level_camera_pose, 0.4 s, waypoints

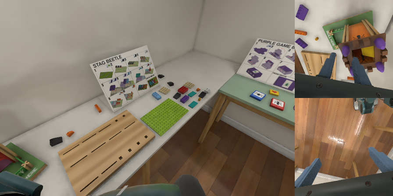R 439 302 44, 0 100 1, -96 -1 27, 110. L -579 328 165, 21 97 15, -59 0 81, 38. Base. Camera 583, 0 66 75, 100 0 0
R610575261500600501404499527110 L355582291521597515441500581038 B500500500

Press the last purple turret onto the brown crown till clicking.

R610575261500600500404500527110 L368572285521597516441500580096
